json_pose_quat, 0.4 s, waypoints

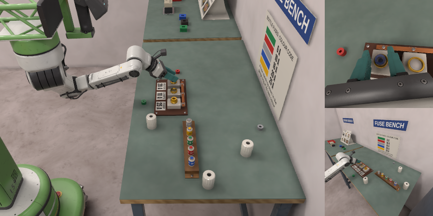R 768 339 66, 76 17 -63, 22 -98 0, 36. Base. Camera 722 -827 871, -1 76 -65, 100 -2 -4
{"arm": {"position": [0.768, 0.339, 0.066], "rotation": [0.046, -0.898, -0.102, -0.426], "gripper": 0.036}, "base": [0.000, 0.000, 0.000]}

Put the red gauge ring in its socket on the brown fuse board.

{"arm": {"position": [0.782, 0.402, 0.089], "rotation": [0.066, -0.894, -0.145, -0.419], "gripper": 0.040}}
